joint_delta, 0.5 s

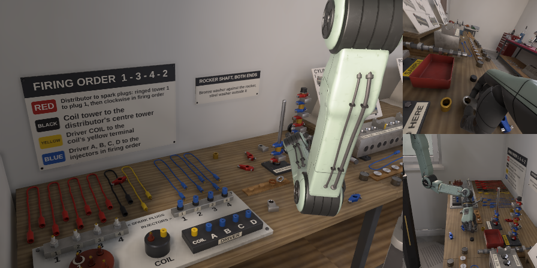R joints 59 4 87 -36 -69 93, 262 -501 804, 23 -26 -94, -75 -66 0, 9, tips 23 35 128, 24 75 130, 8 52 87, -13 49 77. Torso joints 734. Base. Camera -68 649 1501, 55 -72 -41, -79 -61 2

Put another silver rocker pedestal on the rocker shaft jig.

R492506603525420422491t500506498i501492497m500500492r500501494
